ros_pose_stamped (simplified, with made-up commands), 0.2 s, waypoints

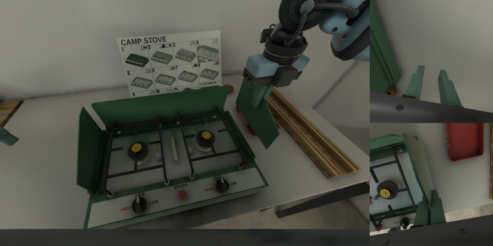R 480 -195 1070, 1 -2 -100, 21 -98 3, 2. L 369 410 1057, 1 -1 -100, 21 98 0, 26. Base. Head 0 49. Camera 187 1 1320, 65 0 -76, 0 -100 0
right_pose: {position: {x: 0.4798, y: -0.1946, z: 1.0698}, orientation: {x: 0.994, y: 0.105, z: 0.004, w: 0.012}}
right_gripper: {position: 0.0020}
left_pose: {position: {x: 0.3692, y: 0.4100, z: 1.0571}, orientation: {x: 0.107, y: 0.994, z: -0.003, w: 0.004}}
left_gripper: {position: 0.0264}
base: {forward: 0.0000, left: 0.0000, turn_left: 0.000}
head: {pan: 0.001, tilt: 0.857}

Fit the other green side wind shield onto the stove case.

right_pose: {position: {x: 0.4814, y: -0.1755, z: 1.0528}, orientation: {x: 0.994, y: 0.104, z: 0.004, w: 0.011}}
right_gripper: {position: 0.0003}
left_pose: {position: {x: 0.3691, y: 0.4097, z: 1.0571}, orientation: {x: 0.107, y: 0.994, z: -0.003, w: 0.004}}
head: {pan: 0.003, tilt: 0.856}
